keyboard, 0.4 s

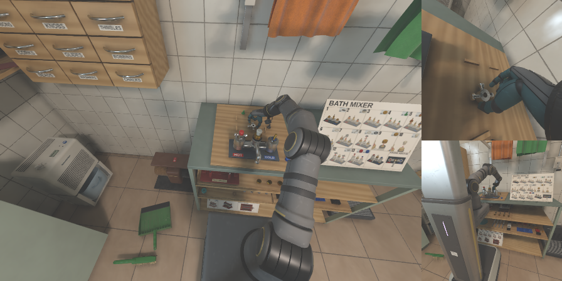R 238 600 612, 0 100 0, -66 0 75, 26, tips 13 13 105, 13 66 105, 5 36 62. Base. Camera 1405, 0 77 63, 100 0 0

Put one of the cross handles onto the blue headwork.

> a1 f11 e1 x9 thumb 0 5 0 index 0 -7 0
